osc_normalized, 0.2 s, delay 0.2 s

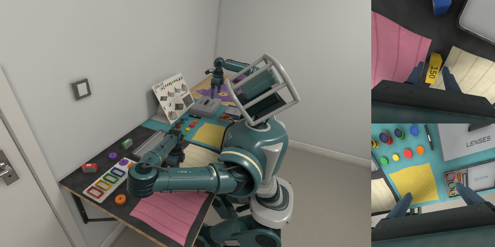R 363 -432 237, 0 0 -100, 0 -100 0, 110. L 341 143 32, 0 1 -100, 16 -99 -1, 48. Base. Camera -15 723 716, 40 -76 -51, -88 -48 2

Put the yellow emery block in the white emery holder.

[0.000, 0.000, 0.000, 0.000, 0.000, 0.000, -1.00, 0.000, 0.000, 0.000, 0.000, 0.000, 0.000, 0.95, 0.000, 0.000, 0.000]
